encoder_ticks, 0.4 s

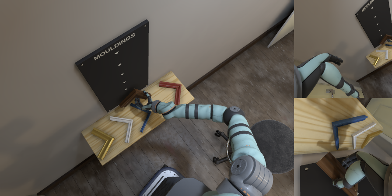R joints 24 49 -45 90 13 -30 -50, 558 -301 119, 91 -36 -21, 18 80 -57, 38, tips 12 11 104, 17 61 105, 3 62 106. L joints 124 84 -56 123 -115 130 -155, 283 193 638, 0 0 -100, -100 0 0, 81, tips 13 10 103, 18 -89 104, 3 -89 105. Torso joints 372. Base. Camera 267 -30 1235, 22 -24 -95, -75 -66 0
2317,2610,1542,3074,2198,1711,1478,38,12,11,104,17,61,105,3,62,106,3464,3008,1409,3449,742,3529,284,81,13,10,103,18,-89,104,3,-89,105,372,0,0,2048

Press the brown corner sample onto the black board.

2331,2579,1526,3018,2066,1789,1403,24,13,35,99,17,46,102,3,53,103,3463,3008,1409,3450,742,3529,285,81,13,10,103,18,-89,104,3,-89,105,372,0,0,2048
